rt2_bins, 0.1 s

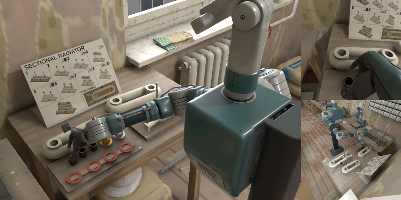R 588 226 59, 18 44 -88, 93 -38 0, 36, tips 15 12 124, 15 81 125, 6 44 74, -10 40 66, -22 39 60. Base. Camera -289 554 941, 62 -52 -59, -65 -76 -1

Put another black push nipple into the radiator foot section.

0 129 127 126 128 128 128 162 128 128 128 128 128 128 128 128 128 128 128 128 128 128 128 128 128 128
